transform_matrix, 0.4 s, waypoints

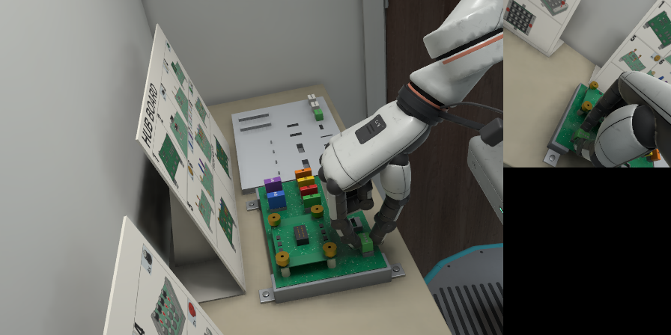R 460 276 47, 2 2 -100, 100 10 3, 0, tips 21 51 176, 22 82 178, 10 64 89, -14 61 80, -31 60 73. Camera 528 809 561, 11 -82 -57, -99 -2 -17
matrix: -0.096 0.995 0.024 0.460 0.995 0.095 0.021 0.276 0.018 0.026 -0.999 0.047; gripper: 0.000; thumb: 0.021 0.051 0.176; index: 0.022 0.082 0.178; middle: 0.010 0.064 0.089; ring: -0.014 0.061 0.080; little: -0.031 0.060 0.073

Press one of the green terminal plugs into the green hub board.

matrix: -0.095 0.995 0.024 0.458 0.995 0.095 0.020 0.274 0.018 0.025 -1.000 0.036; thumb: 0.025 0.079 0.165; index: 0.027 0.053 0.166; middle: 0.010 0.063 0.089; ring: -0.014 0.061 0.079; little: -0.030 0.059 0.073
